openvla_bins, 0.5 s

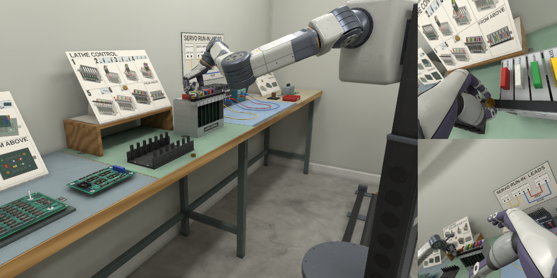R 505 -487 1499, -78 40 -48, -63 -50 60, 96, tips 15 -12 123, 21 106 124, 4 106 125, -13 107 122, -28 104 102. L -67 -187 1299, 2 95 30, 100 -1 -4, 10, tips 15 -29 124, 15 -64 125, 7 -44 74, -10 -40 66, -21 -39 60. Base. Camera 1216, -1 -96 -29

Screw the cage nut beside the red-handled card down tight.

128 128 128 128 128 128 255 128 128 128 128 128 128 128 128 128 128 128 128 128 128 128 128 128 127 129 148 136 0 131 101 116 134 154 115 128 128 124 128 128 124 128 128 125 128 128 128
